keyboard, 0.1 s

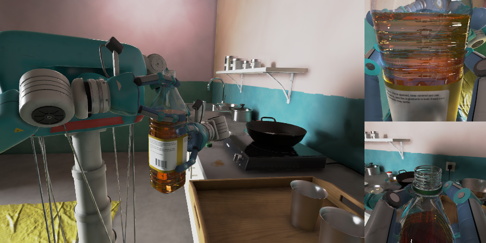R -30 36 405, 84 0 54, 39 70 -60, 75, tips 0 -24 129, 28 0 127, 0 65 126, -63 0 126. L -32 157 408, -68 -1 -74, -51 -72 48, 103, tips 0 57 124, 62 0 125, 0 -59 124, -57 0 124. Camera 367, 0 24 97, 100 -2 0

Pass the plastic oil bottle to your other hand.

R> x15 ring 1 1 0 L> x15
